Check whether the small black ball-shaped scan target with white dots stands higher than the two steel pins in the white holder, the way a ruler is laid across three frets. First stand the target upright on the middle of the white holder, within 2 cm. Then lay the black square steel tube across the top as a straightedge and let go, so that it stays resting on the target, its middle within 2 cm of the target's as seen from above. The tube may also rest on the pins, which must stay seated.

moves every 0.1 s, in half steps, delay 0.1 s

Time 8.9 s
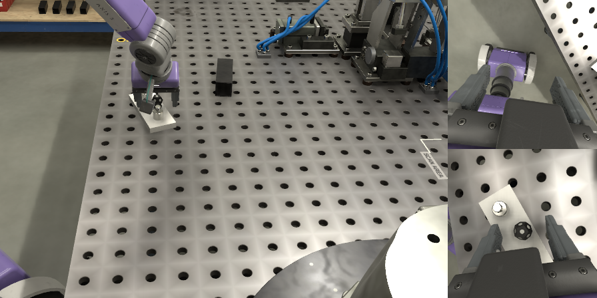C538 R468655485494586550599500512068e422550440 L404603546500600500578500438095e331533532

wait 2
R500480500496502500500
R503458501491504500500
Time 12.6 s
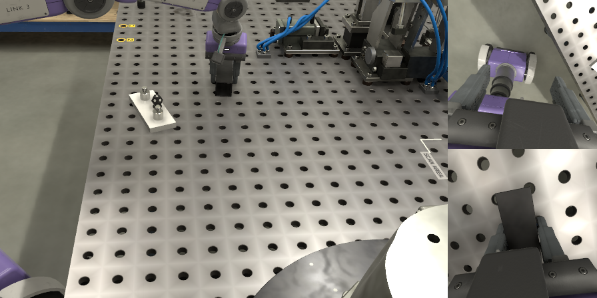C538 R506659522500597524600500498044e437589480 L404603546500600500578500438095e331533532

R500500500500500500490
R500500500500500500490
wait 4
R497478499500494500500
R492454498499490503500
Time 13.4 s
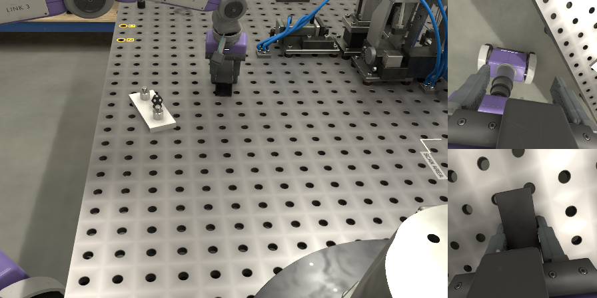C538 R506659522500597524600500498044e437589480 L404603546500600500578500438095e331533532

R484430488499486503500
R474424474499482503500
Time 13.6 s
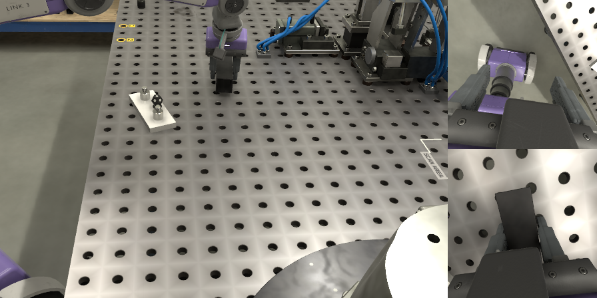C538 R505655521499597524600501502044e437587479 L404603546500600500578500438095e331533532

R459442459499482503500
R445470451500484504500
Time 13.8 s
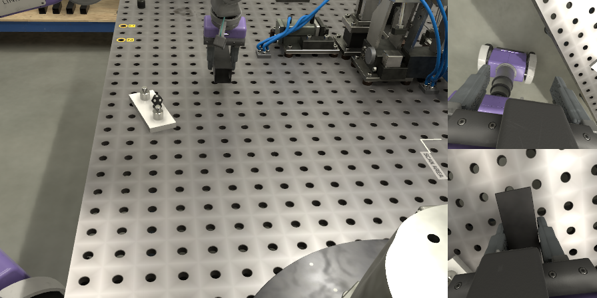C538 R503647519496597523600502509044e436579477 L404603546500600500578500438095e331533532

R437488441500484504500
R430494434499484503500
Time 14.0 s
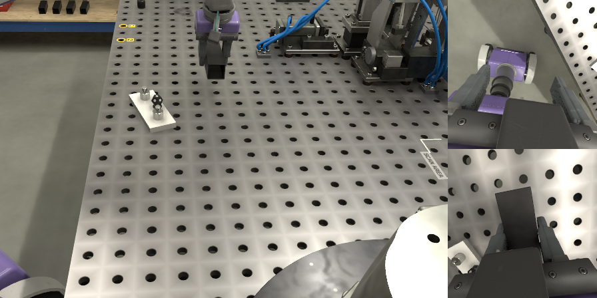C538 R497644514494597523599503515044e433568471 L404603546500600500578500438095e331533532

R424498430499482503500e464428452
R420498428498480505500
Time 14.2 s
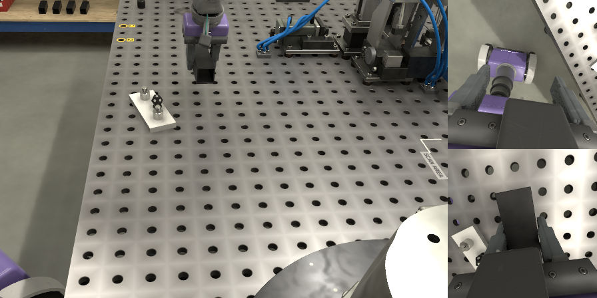C538 R489644506491597523598504521044e430559465 L404603546500600500578500438095e331533532

R425498432498480505500
R432498437498482505500
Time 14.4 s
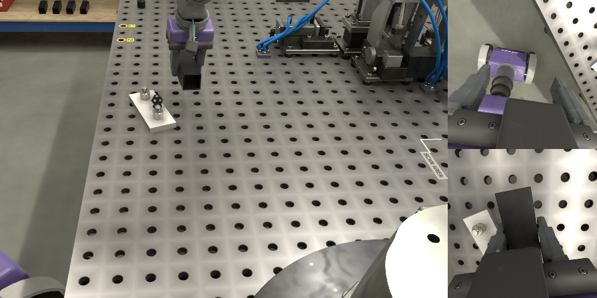C538 R481644498488597522596505528044e426552460 L404603546500600500578500438095e331533532

R444498446498482505500
R459498459499480503500
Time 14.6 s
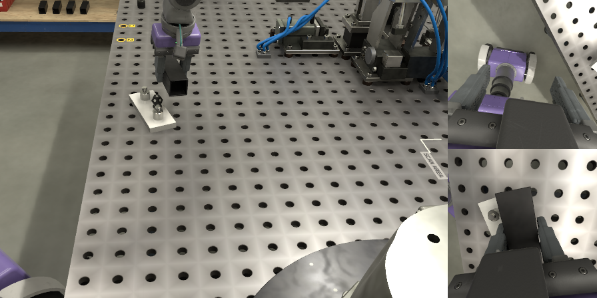C538 R473644491485597520593507535044e422548455 L404603546500600500578500438095e331533532

R473500476499484503500
hold
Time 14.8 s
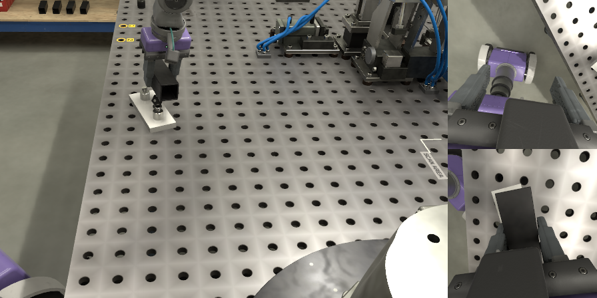C538 R468644487483597519590508542044e420545453 L404603546500600500578500438095e331533532

hold
hold
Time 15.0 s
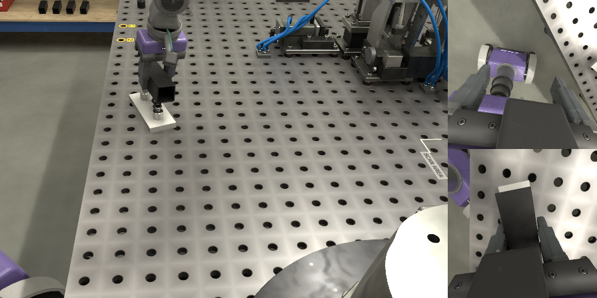C538 R467644485482597518589509545044e420545452 L404603546500600500578500438095e331533532

R500496500
hold
R500498500
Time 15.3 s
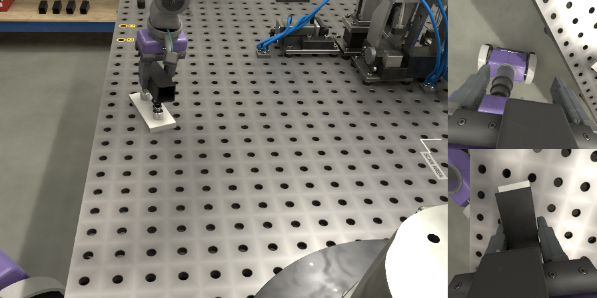C538 R467644485481597518589509545044e420545452 L404603546500600500578500438095e331533532

R500506500
R500514500
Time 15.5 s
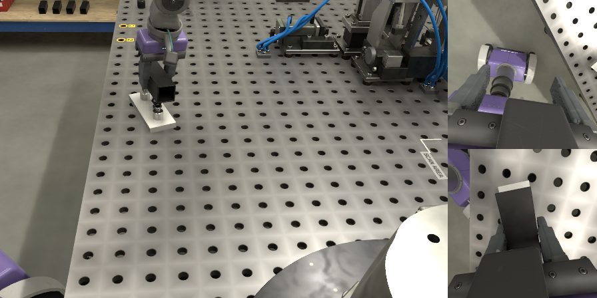C538 R467644486482597518589509545044e420545452 L404603546500600500578500438095e331533532

R500518500
R500516500
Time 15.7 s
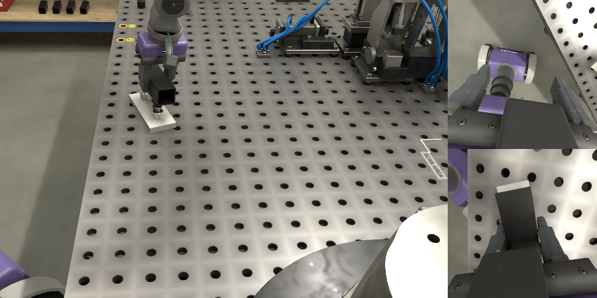C538 R467646486482597518589509544044e421546452 L404603546500600500578500438095e331533532

R500510500
R499506498
